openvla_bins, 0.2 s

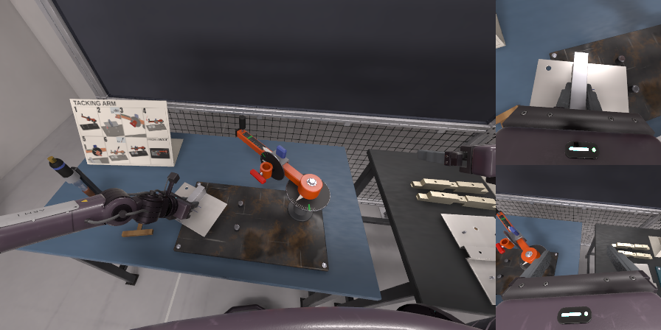R 429 -26 427, 6 -15 99, 99 -8 -7, 110. L -201 134 733, 29 11 95, 87 38 -31, 25. Base. Head -5 50. Camera 767, 0 -64 -77

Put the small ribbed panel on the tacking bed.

128 128 128 128 128 128 255 152 127 128 129 110 107 0 128 128 128 128 128
